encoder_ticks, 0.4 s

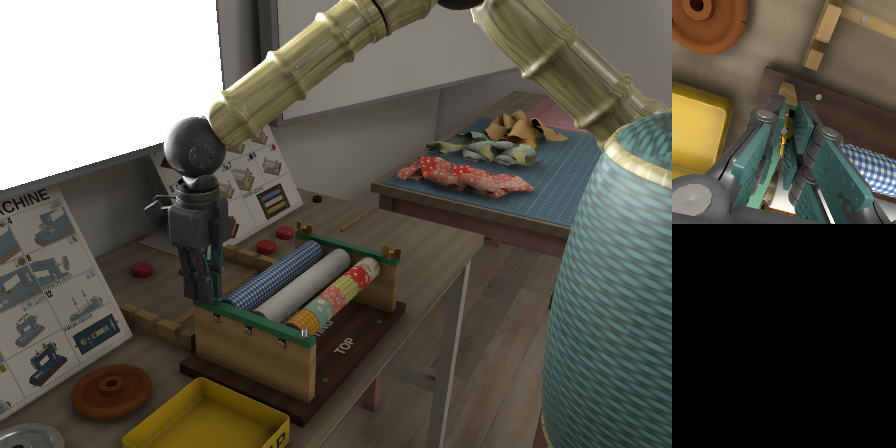R joints 133 -13 47 86 -32 -56 53, 666 277 892, 0 0 -100, 16 -99 0, 10. Torso joints 501. Base. Camera 19 851 1394, 52 -75 -41, -81 -59 4
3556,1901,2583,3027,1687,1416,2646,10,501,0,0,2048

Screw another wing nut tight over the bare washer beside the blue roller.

3477,1964,2685,3030,1523,1349,2137,42,501,0,0,2048
